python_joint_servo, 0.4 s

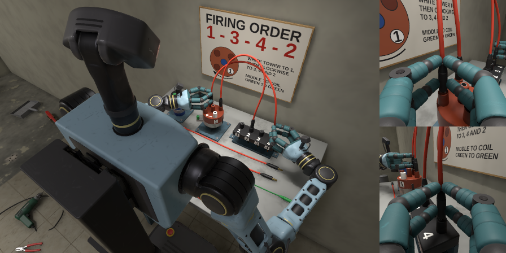R joints -2 22 15 93 115 -75 4, 485 -226 130, 46 88 8, 89 -46 2, 0, tips 19 -10 131, 19 6 131, -19 10 130, -19 -14 130. L joints -6 22 -12 116 92 -31 21, 498 69 163, 64 -76 6, -76 -65 -5, 0, tips 19 8 131, 19 -8 132, -19 -11 131, -19 12 131. Torso joints 729. Base. Camera -161 -344 799, 54 44 -72, 57 -82 -7
right.servo_j([-0.031, 0.379, 0.257, 1.620, 2.000, -1.306, 0.068])
right.gripper.move(0.000)
right.move_thumb(0.019, -0.010, 0.131)
right.move_index(0.019, 0.006, 0.131)
right.move_middle(-0.019, 0.010, 0.130)
right.move_ring(-0.019, -0.014, 0.130)
left.servo_j([-0.103, 0.388, -0.210, 2.031, 1.613, -0.539, 0.358])
left.gripper.move(0.000)
left.move_thumb(0.019, 0.008, 0.131)
left.move_index(0.019, -0.008, 0.132)
left.move_middle(-0.019, -0.011, 0.131)
left.move_ring(-0.019, 0.012, 0.131)
torso.move(0.729)
base.move(0.000, 0.000, 0.000)

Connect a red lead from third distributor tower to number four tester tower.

right.servo_j([-0.024, 0.386, 0.240, 1.598, 1.972, -1.301, 0.065])
right.move_thumb(0.019, 0.007, 0.122)
right.move_index(0.019, -0.020, 0.116)
right.move_middle(-0.019, -0.013, 0.118)
right.move_ring(-0.019, 0.009, 0.119)
left.servo_j([-0.091, 0.396, -0.229, 2.007, 1.579, -0.538, 0.385])
left.move_thumb(0.018, -0.010, 0.123)
left.move_index(0.019, 0.018, 0.116)
left.move_middle(-0.019, 0.015, 0.117)
left.move_ring(-0.019, -0.013, 0.117)
torso.move(0.727)
